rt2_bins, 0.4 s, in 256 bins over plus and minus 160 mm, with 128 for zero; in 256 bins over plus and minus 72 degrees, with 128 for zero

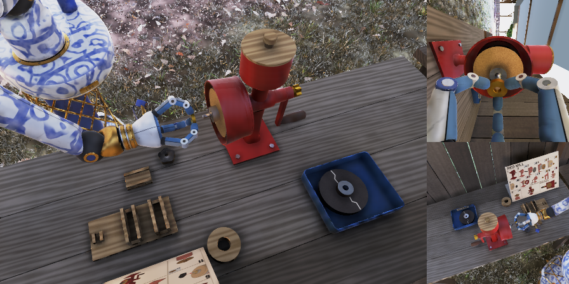R 566 164 169, 39 92 -1, 46 -19 87, 28, tips 0 -23 131, 19 10 132, -18 10 132. Base. Camera 917 -89 734, -40 36 -84, 67 74 -1

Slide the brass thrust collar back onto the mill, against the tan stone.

0 134 140 128 129 128 128 232 128 128 128 127 129 128 128 128 128 128 128 128
